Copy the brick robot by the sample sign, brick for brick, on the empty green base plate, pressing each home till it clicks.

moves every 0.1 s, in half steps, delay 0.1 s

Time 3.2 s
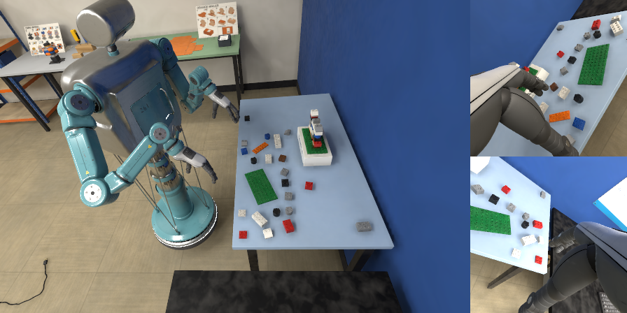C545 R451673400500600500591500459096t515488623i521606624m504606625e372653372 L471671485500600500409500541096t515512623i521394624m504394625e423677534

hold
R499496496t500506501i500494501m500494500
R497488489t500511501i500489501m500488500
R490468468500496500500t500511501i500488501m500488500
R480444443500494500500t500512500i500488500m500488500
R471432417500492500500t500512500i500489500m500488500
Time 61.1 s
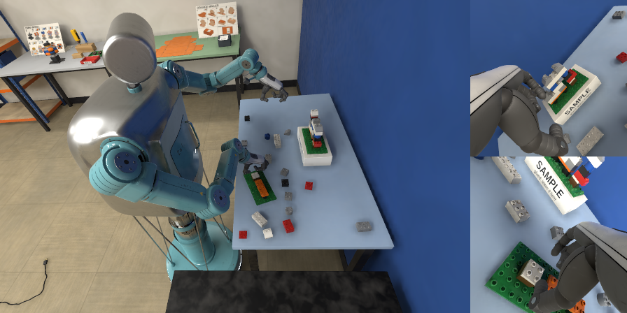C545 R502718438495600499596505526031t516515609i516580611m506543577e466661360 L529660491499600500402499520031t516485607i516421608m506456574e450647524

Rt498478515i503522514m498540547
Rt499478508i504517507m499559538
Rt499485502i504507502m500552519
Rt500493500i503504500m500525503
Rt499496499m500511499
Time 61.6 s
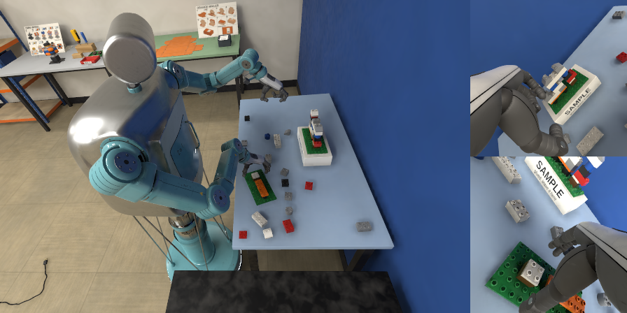C545 R502718438495600499596505526096t516489624i521604625m504602626e465661360 L529660491499600500402499520031t516485607i516421608m506456574e450647524

hold
Ri500502499
Rm500501500
hold
Rt500507502i500501500m500497500
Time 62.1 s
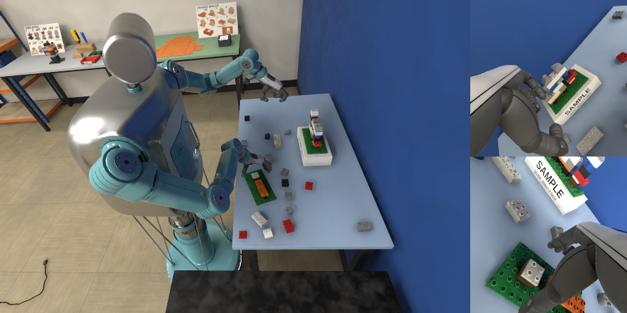C545 R502718438495600499596505526096t515488623i521602625m504606625e465661360 L529660491499600500402499520031t516485607i516421608m506456574e450647524

R499498496t500513502i500495500m500492500
R499496487500498500500t500517501i500490500m500487500
R502488463501492498500i500489499m500487500e513498454
R503480437501486498500t500510499i500490499m500487500e518496420
R501480411501482498500t500511500i500489500m500488500e514494394
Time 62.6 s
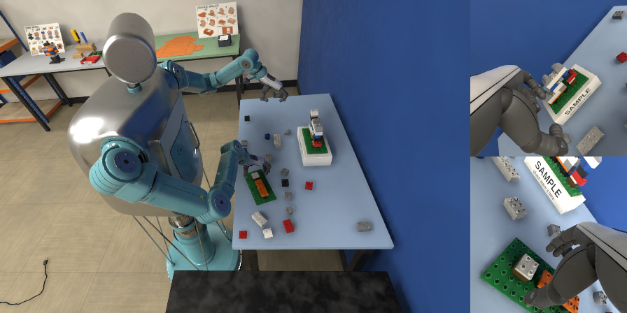C545 R502715431496600499595504531070t515506624i521590625m504591625e468661351 L529660491500600500402499520031t516485607i516421608m506456574e450647524

R499484398501480498500t500508500i500493500m500488500e505488381
R500490392501478498500t500507500i500494500m500495500e499480375
R501496390501476498500t500503500i500495500m500495500e492474378
R501508390501476498500t500504500i500497500m500499500e482470383
R500516392502478499500t500499500i500499500e474466391
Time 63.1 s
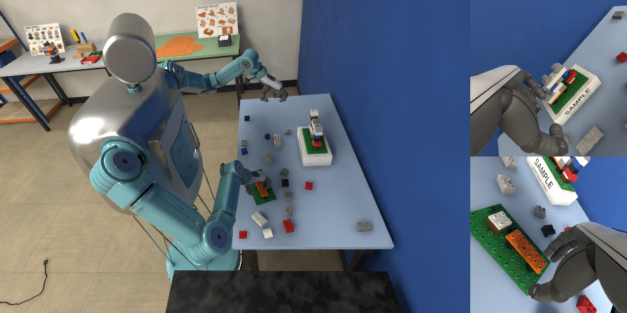C545 R502714403499600499587501550049t515515624i521579625m504580625e466656319 L529660490499600500402499520031t516485607i516421608m506456574e450647524

R500524401502480499500t500503500i500498500m500499500e471466407
R501530413500482500500t501509499i500493499m500496499e472468426
R502526440500488500500t500501500i500499500m500499500e480478453
R501516465500494500500t500497500
R500508485
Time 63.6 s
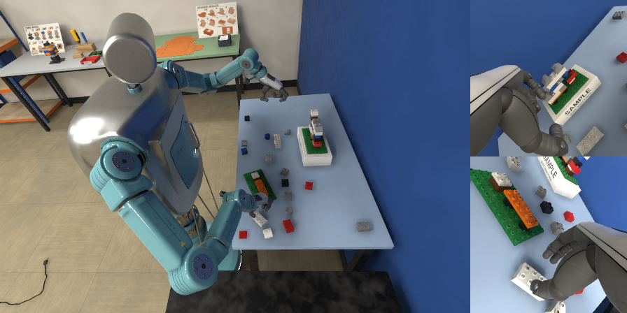C545 R503719384500600500579500561044t515518624i521577625m504578625e460649303 L529660490500600500402499520031t516485607i516421608m506456574e450647524

hold
hold
hold
R502510501
R502520501
R502530501500498500500
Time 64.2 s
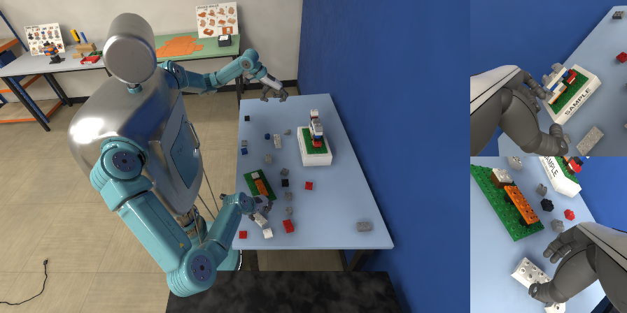C545 R503721383500600500579500561048t515515624i521578625m504578625e460650303 L529660491499600500402499520031t516485607i516421608m506456574e450647524

R500532500t500502500i500498500m500498500
R500528500t500504500m500499500
R500520500t500502500m500498500
R500512500t500504500i500498500
Rt500499500i500500501
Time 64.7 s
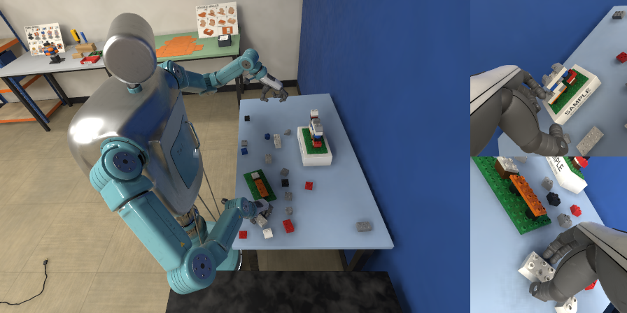C545 R503728383500600500579500562044t515518624i521576625m504577625e459653305 L529660491499600500402499520031t516485607i516421608m506456574e450647524

Rt500499500i500500501
Rt500501500i500498500m500498500
Rt500504500i500493499m500496500
Ri500493499m500495500
Rt500504500i500494500m500496500
Rt500504500i500496500m500496500
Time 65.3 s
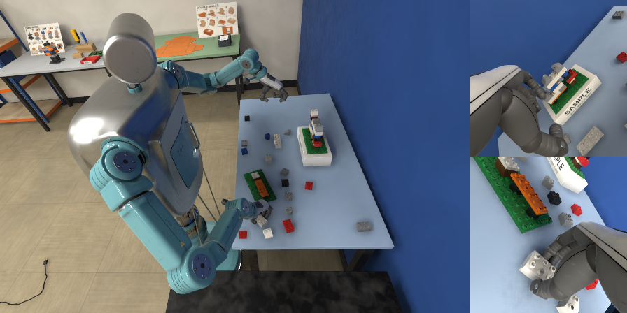C545 R503728383500600500579500562034t515521624i521569625m504572625e459653305 L529660491499600500402499520031t516485607i516421608m506456574e450647524

Ri500496500m500496500
Rt500504500i500495500m500496500
Rt500499500i501500500m500496500
Ri500501500m500496500
Rt500505499i500496499m500499500
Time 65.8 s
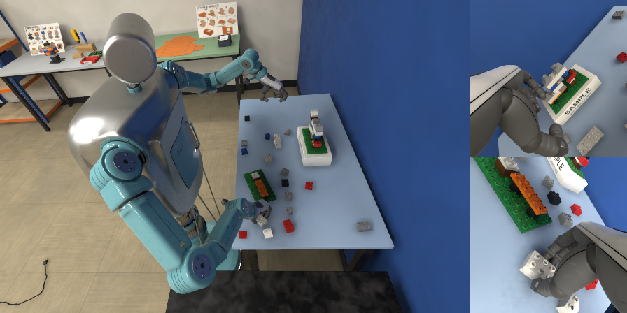C545 R503728383500600500579500562030t515522624i521567626m504566625e459653305 L529660491499600500402499520031t516485607i516421608m506456574e450647524

Rt501517496i499489497m500497498
Rt502526493i499483495m500495498
R500498500t502527492i499483494m500493497
R500492500i499482494m500492497
R501480504500502500500t503525492
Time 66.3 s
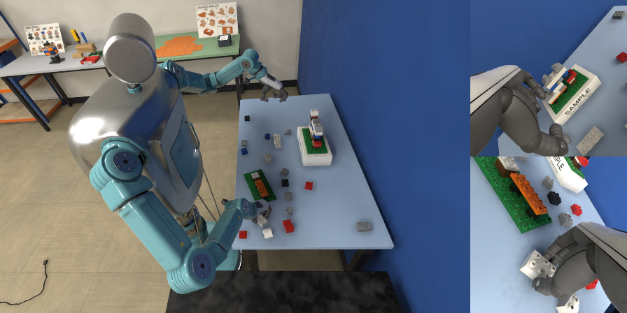C545 R503727383500600500579500562026t515525624i521566625m504567625e459652305 L529660491499600500402499520031t516485607i516421608m506456574e450647524

R502458521500508500500
R507442543500514500500
R511442573500522500500e531514554
R513454597500530500500e536528587
R514474608500534500500e530538612
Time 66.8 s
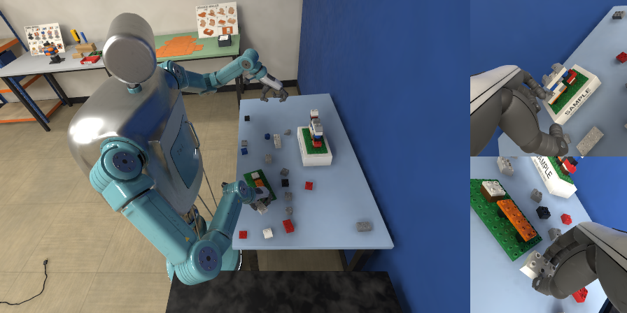C545 R505715397500600500587500548026t515525624i521566625m504567625e464655315 L529660490499600500402499520031t516485607i516421608m506456574e450647524

R513492605500534500500e519538619
R512504584500526500500
R506512560501518498500
R504516530501510498500
R501514511
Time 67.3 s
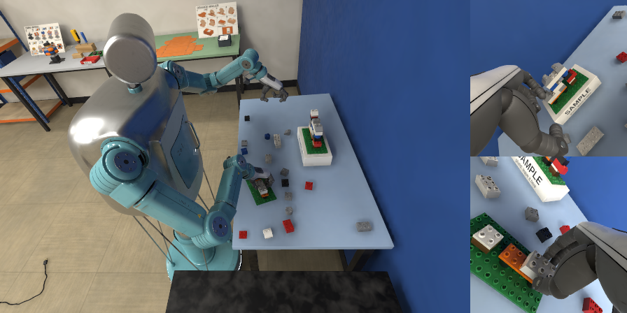C545 R508716416500600500596500529026t515525624i521566625m504567625e466662337 L529660491499600500402499520031t516485607i516421608m506456574e450647524

R501508502
hold
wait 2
R501502498
R501506498501502498500
R502508499
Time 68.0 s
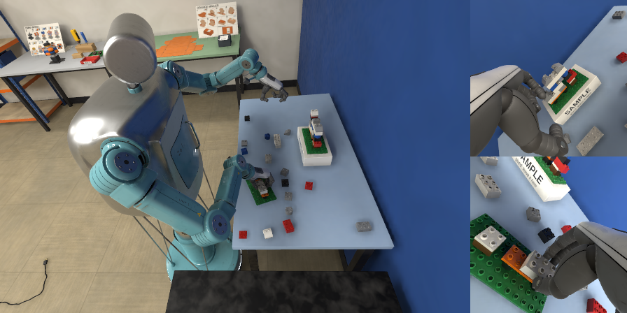C545 R508717417500600501596500529026t515525624i521566625m504567625e466662338 L529660491499600500402499520031t516485607i516421608m506456574e450647524

R504508499
R507508498
R505508497
R502508499
R500510500
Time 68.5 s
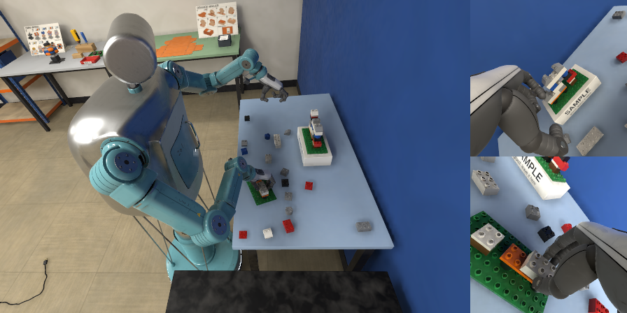C545 R509719416501600501596499528026t515525624i521566625m504566625e466663338 L529660490500600500402499520031t516485607i516421608m506456574e450647524

R500512500
hold
R498512499
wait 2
R499514498t503528491i500481494
R499516498t504529490i500480493m501492497
R499520498
R498526499
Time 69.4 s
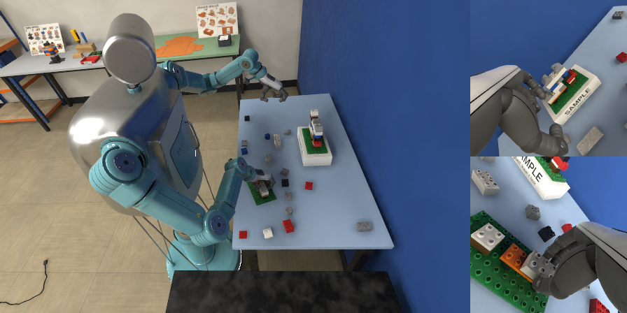C545 R509720416501600501596498528026t515525624i522565625m504566624e465663338 L529660490500600500402500520031t516485607i516421608m506456574e450647524

R498528499
R498530499
hold
hold
hold
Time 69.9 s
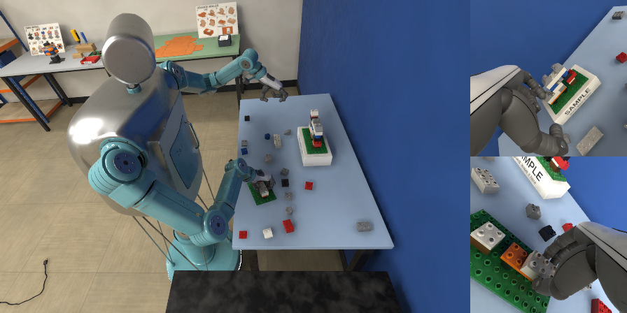C545 R509721416502600501596498528026t515524624i522564625m505565623e465663339 L529660490500600500402500520031t516485607i516421608m506456574e450647524

R496512499t501516496i499491497m500496499
R496502499t500501500i500500501m500500501
R496502499t500499500i500501500m500501500
R498502499t500498500i500501500m500501500
Rt500498500i500501499m500502499
Rt500498500i500502500m500502500
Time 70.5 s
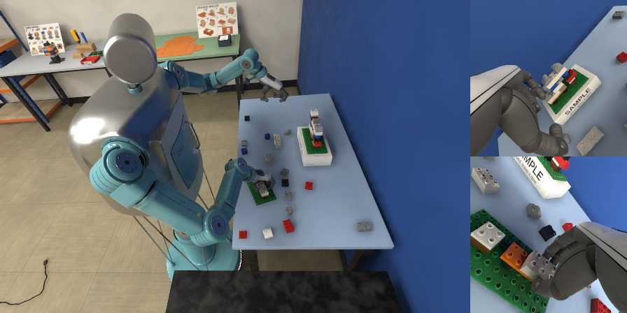C545 R509721416501600501596499528030t515522624i522566625m505567624e465663338 L529660491500600500402499520031t516485607i516421608m506456574e450647524

Rt500497500i500507500m500505500
Rt500498500m500505501
Rt500499500
R500498500t501499500i499503500m500504501
R500492500t501496500i499505500m500506500
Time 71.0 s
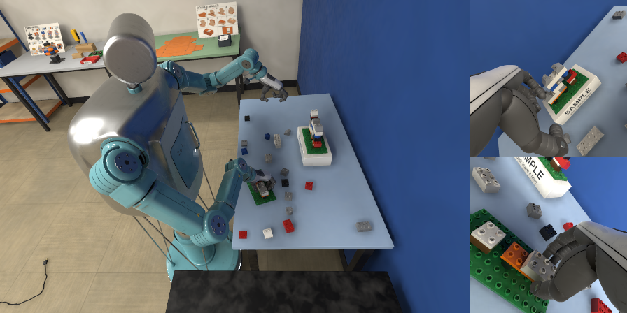C545 R509721416501600501596499528039t515519624i522573625m504573625e465663338 L529660491500600500402499520031t516485607i516421608m506456574e450647524

R500482500m500505500e510490494
R507460498500502500500
R516444496500508500500
R538448492499518502500
R559464487499530502500
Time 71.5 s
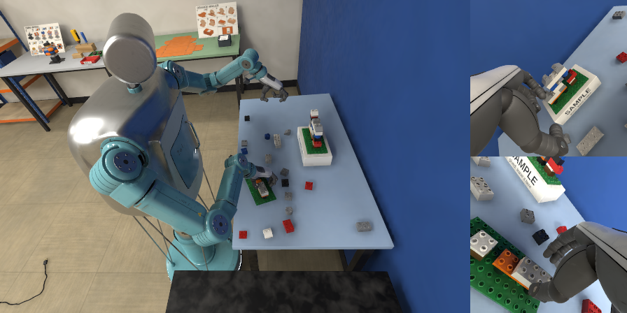C545 R511712416501600501597499524048t515515624i521578625m504578625e468660338 L529660490499600500402499520031t516485607i516421608m506456574e450647524

R580490480500542500500
R589514479498546499500e518486548
R584538479498544499500
R573552483500538500500
R547548488500526500500
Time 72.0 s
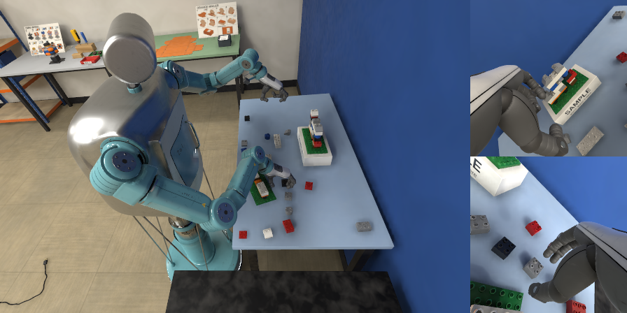C545 R532714411500600500599500488048t515515624i521578625m504578625e472657351 L529660491499600500402499520031t516485607i516421608m506456574e450647524

R525530492501514498500e508490525
R509514496
hold
hold
hold
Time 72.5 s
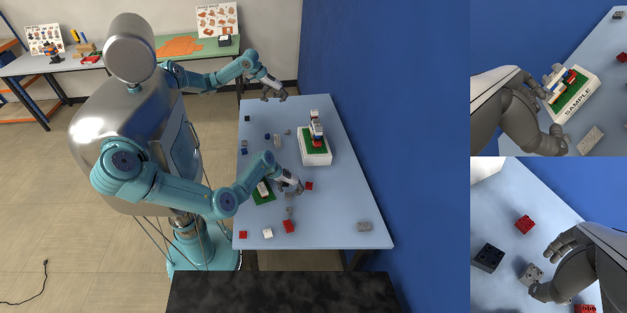C545 R537720409500600500598500479048t515515624i521578625m504578625e473656354 L529660490499600500402499520031t516485607i516421608m506456574e450647524

R502512501
R504522501498498499500e504496509
R502530501e508492510
R502532501t500502500i500498500m500498500e508490510
R500528500t500505500m500499500
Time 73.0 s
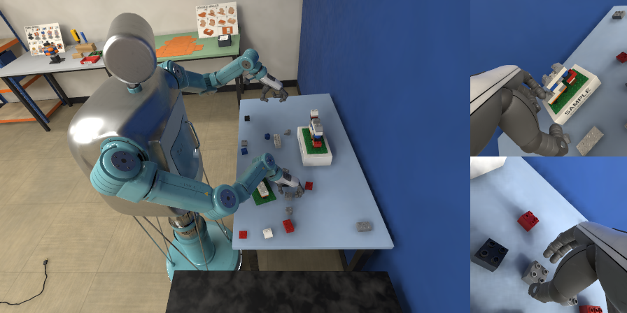C545 R537725409500600499598500479047t515516624i521578625m504578625e474655356 L529660491499600500402499520031t516485607i516421608m506456574e450647524

R500518500t500503500
R498512499t500505500i500496500m500496500
R500504500i500496500
Rt500504500i500496500
Rt500503500i500496500m500496500
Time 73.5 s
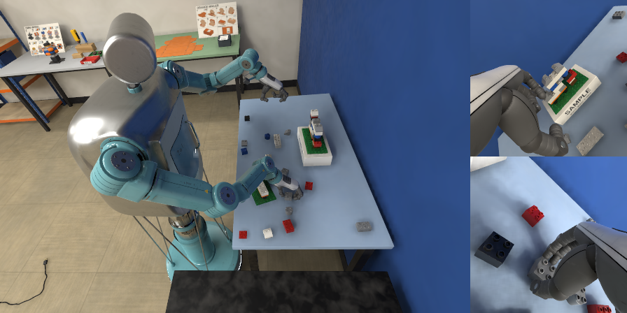C545 R537728409500600499598500480036t516522624i521573625m504573625e473655357 L529660491500600500402499520031t516485607i516421608m506456574e450647524

Rt499503500i500496500
Rt499503500i500496500m500496500
Rt500503500i500496500m500496500
Rt500504500i500496500
Rt501500500i501500500m500501500
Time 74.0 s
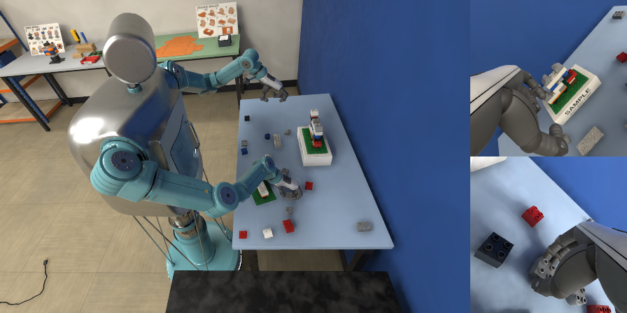C545 R537728409500600499598500480029t515524624i521568625m505568625e473655357 L529660491499600500402499520031t516485607i516421608m506456574e450647524

Rt501509498i500495499m500499500
Rt501517495i500490497m500496498
Rt502523493i499485496m500493498
R500494500
R495482503i499485496m500492498e511492489
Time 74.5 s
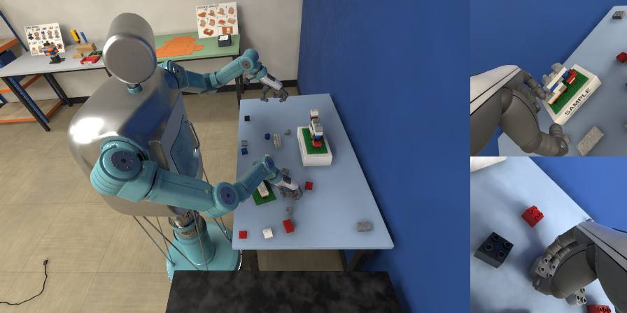C545 R537728409500600499598500480026t515527624i521567625m504568625e473655357 L529660491499600500402499520031t516485607i516421608m506456574e450647524

R483458510500492500500t502521494e516488471
R465436522499484502500
R441426536499474502500
R419432546499466502500
R407454553499460502500e501500480
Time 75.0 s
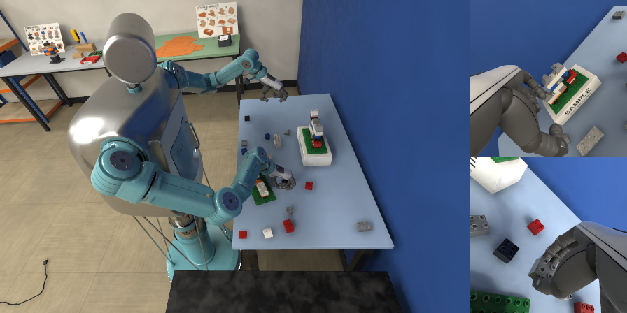C545 R525712416500600499600500497026t515526624i521567625m504568625e476653348 L529660491499600500402499520031t516485607i516421608m506456574e450647524

R406476555499458502500e498502491
R414494551499462502500e494506500
R426504544499468502500e492508506
R450524530502478501500
R473538515502488501500
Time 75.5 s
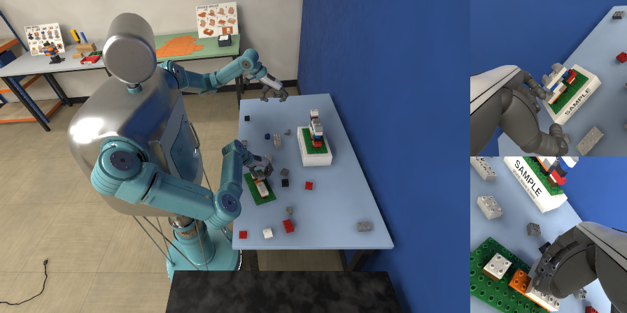C545 R505711428500600500596500527026t515526624i521567625m504568625e474655348 L529660491499600500402499520031t516485607i516421608m506456574e450647524

R490538506
R498528501
R500514500
hold
hold
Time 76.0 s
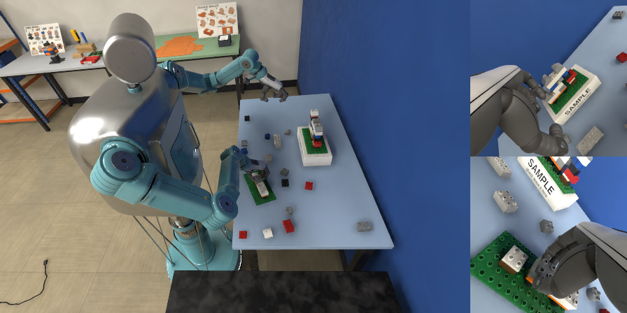C545 R504717428500600500596500529026t515526624i521567625m504568625e472657349 L529660490499600500402499520031t516485607i516421608m506456574e450647524

hold
R501502498501500498500
R500504494501502496500
R502506494501502496500
R505506497
R506506500
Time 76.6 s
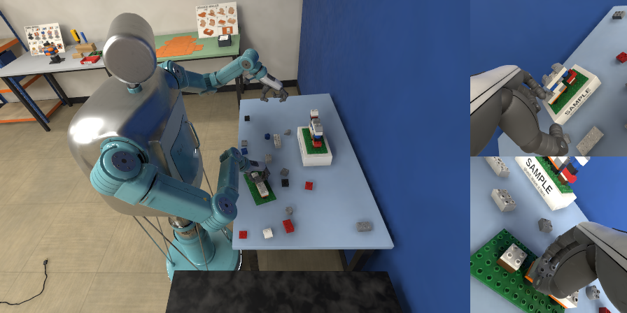C545 R505718427502600500596498528026t515526624i521567625m504568625e472658348 L529660490499600500402499520031t516485607i516421608m506456574e450647524

R504508501
R502512501
R499516498
R499520498
R499524498
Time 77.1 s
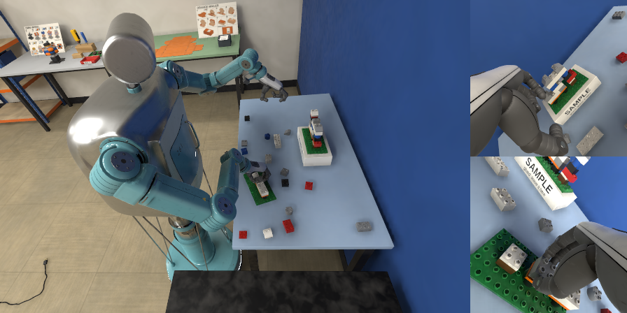C545 R505719428503600501596497528026t515526624i521567625m504568625e471658348 L529660490500600500402500520031t516485607i516421608m506456574e450647524

R499524498
hold
hold
hold
R499510498
R499498498e506494500
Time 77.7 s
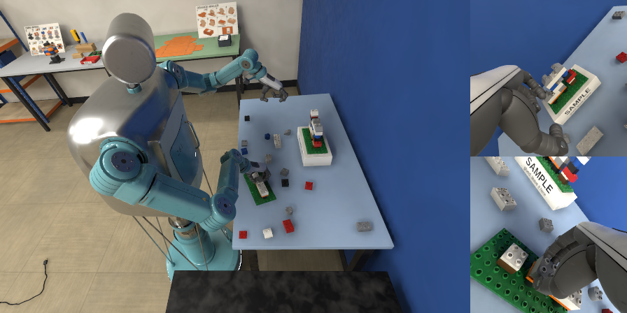C545 R505720428502600501596497528026t514526624i521567625m504568625e471658348 L529660490499600500402499520031t516485607i516421608m506456574e450647524

R499496498
R500498500500502500500
hold
R499506502
R500512500
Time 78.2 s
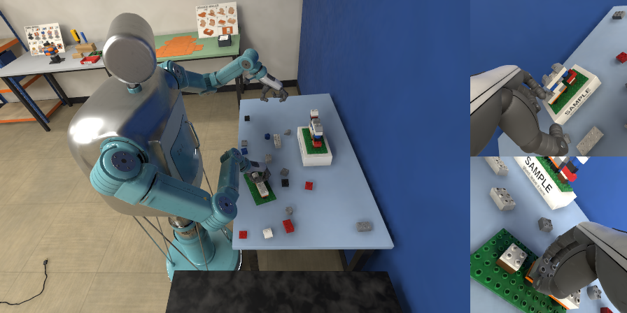C545 R505720428502600501596498527026t515526624i521567625m504568625e472658349 L529660491500600500402499520031t516485607i516421608m506456574e450647524

R500516500
R500520500
R501522498
R499520498
R499518498
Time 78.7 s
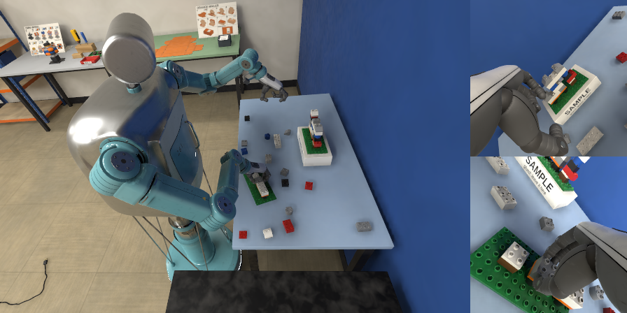C545 R505721428503600501596497527026t514526624i521566625m504567625e471658349 L529660490500600500402500520031t516485607i516421608m506456574e450647524

hold
hold
R499508498t501512497i500493498m500497499
R499502498t501500500i500499500m500499500
R500500500t500499500i500501500m500501500
Rt500498500i500501500m500501500
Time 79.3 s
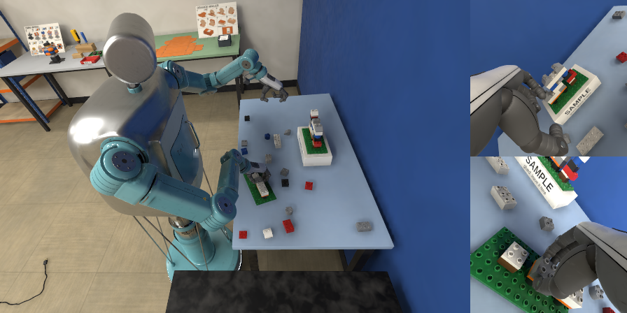C545 R505720428502600501596498527030t514524624i521568625m504569625e471658349 L530660491499600500402499520031t516485607i516421608m506456574e450647524

Rt500498500i500502500m500502500
Rt500498500i500502500m500503500
Rt500497500i500504500m500504500
Rm500502500
Ri500503500m500502500
Rt501497500i500503500m500502500
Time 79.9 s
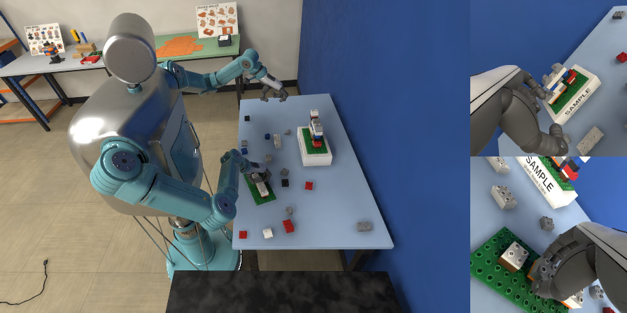C545 R505721428502600501596498527037t514521624i521573625m504573625e471658349 L529660491500600500402499520031t516485607i516421608m506456574e450647524

R500492500t501494500i500505500m500505500
R501482498m500505500
R504466493i500503500
R509458482498502499500
R520466456e519480460
R534482430499502502500e518478434
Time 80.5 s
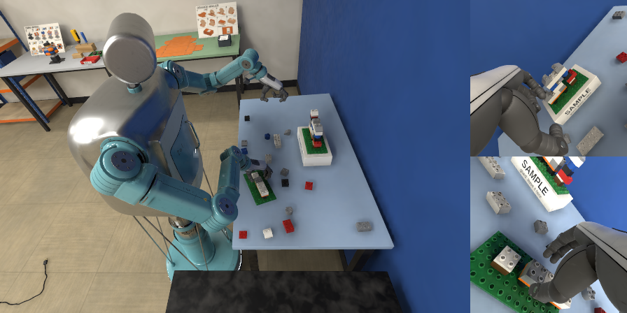C545 R506713425503600500596498526048t515515624i521578625m504578625e474656344 L529660491500600500402499520031t516485607i516421608m506456574e450647524

R546492407e510476418
R552498394499502502500e502476409
R553500388499504502500e496472410
R554500386e492470415
R556502387499502502500e489468420
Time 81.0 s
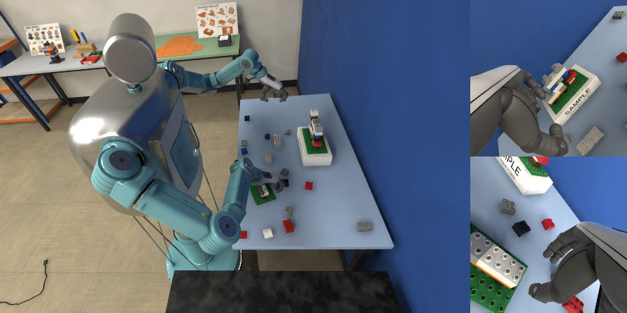C545 R520712396501600500597499524048t515515624i521578625m504578625e474649321 L529660491500600500402500520031t516485607i516421608m506456574e450647524

R555510391499504502500e486472430
R548526401e483480448
R542536416e485488465
R526534443
R515524469500502500500
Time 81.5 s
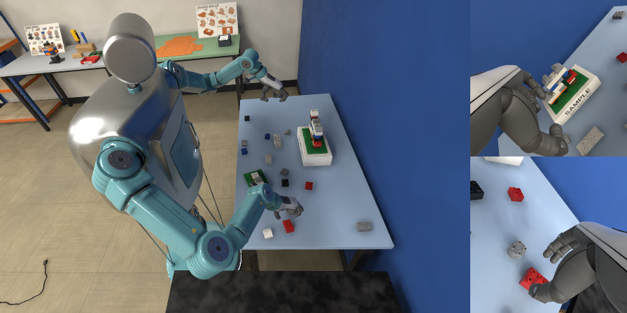C545 R531717374500600500597500523048t515515624i521578625m504578625e470644309 L529660490500600500402500520031t516485607i516421608m506456574e450647524

R505512489
hold
hold
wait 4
R499500502
hold
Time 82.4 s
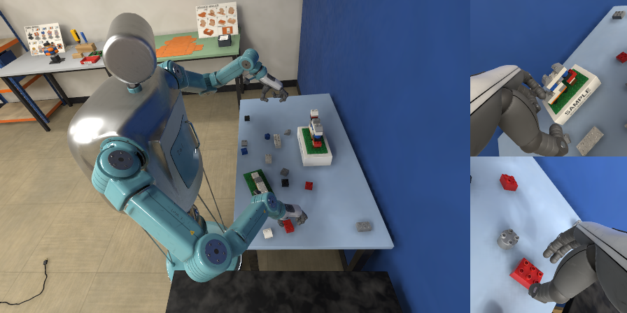C545 R532719371500600500598500522048t515515624i521578625m504578625e470645309 L529660491499600500402499520031t516485607i516421608m506456574e450647524

hold
hold
R501512498500498500500
R499522498
R499530498
R500534500t500502500i500498500m500498500
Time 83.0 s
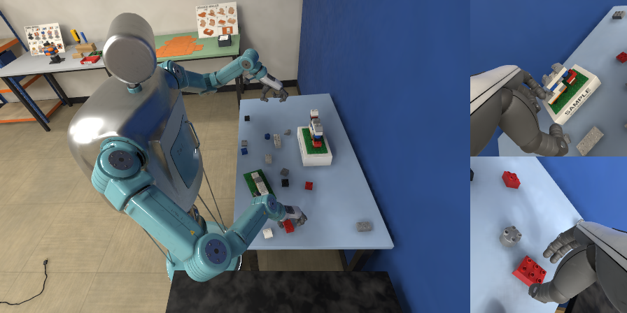C545 R532723371500600500597500523048t515515624i521578625m504578625e469646310 L529660490499600500402499520031t516485607i516421608m506456574e450647524

R500530500t500504500m500499500
R500520500t500503500m500498500
R500510500t500505500i500495500m500496500
Ri500495500
Rt500504500i500495500m500496500
